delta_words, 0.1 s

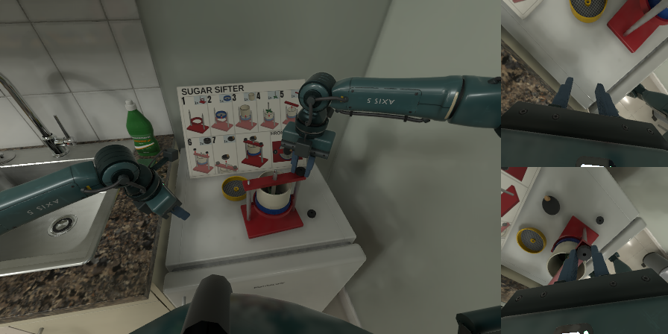R 132 385 403, 1 100 0, 89 0 -45, 25. L -184 453 327, 25 94 24, 70 0 -72, 42. Base. Head -8 43. Camera 1427, 0 68 73, 100 0 0

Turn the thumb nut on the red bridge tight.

R down 1 away 1 cw 26 close 4 L right 0 B500500500
